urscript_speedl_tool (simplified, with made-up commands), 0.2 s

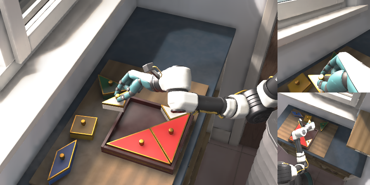R -63 951 893, -69 67 -25, -34 0 94, 3, tips 15 35 124, 16 60 125, 6 45 63, -10 42 56, -22 42 51. Base. Camera 1084, 0 72 69, 100 0 0

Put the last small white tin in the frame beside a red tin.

speedl(in_tool([-0.035, -0.076, -0.039, 0.57, 0.01, -0.46]), a=5)
rq_move(255)
set_thumb([0.000, 0.000, 0.000])
set_index([0.000, 0.000, 0.000])
set_middle([0.000, 0.000, 0.000])
set_ring([0.000, 0.000, 0.000])
set_little([0.000, 0.000, 0.000])
set_base([0.000, 0.000, 0.00])
